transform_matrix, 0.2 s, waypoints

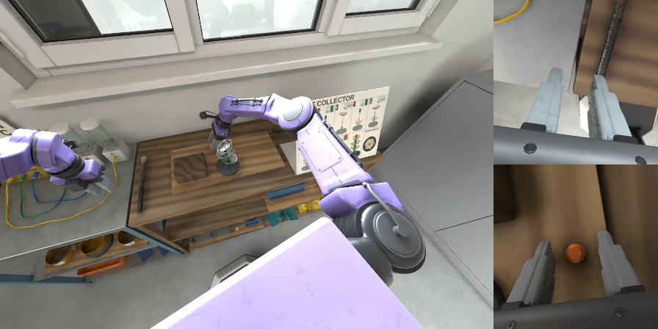R 677 -156 35, 11 49 -87, 98 -22 1, 44. L 564 252 136, 5 0 -100, -22 -98 -1, 29. Camera 114 -35 621, 51 -29 -81, -48 -87 0
right matrix: 0.188 0.975 0.115 0.677 0.845 -0.220 0.488 -0.156 0.501 0.005 -0.866 0.035; gripper: 0.044
left matrix: 0.974 -0.219 0.048 0.564 -0.220 -0.976 0.001 0.252 0.047 -0.012 -0.999 0.136; gripper: 0.029

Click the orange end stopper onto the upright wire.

right matrix: 0.184 0.977 0.106 0.677 0.845 -0.213 0.490 -0.157 0.502 -0.001 -0.865 0.036; gripper: 0.008
left matrix: 0.975 -0.219 0.045 0.563 -0.220 -0.976 0.002 0.251 0.043 -0.011 -0.999 0.136
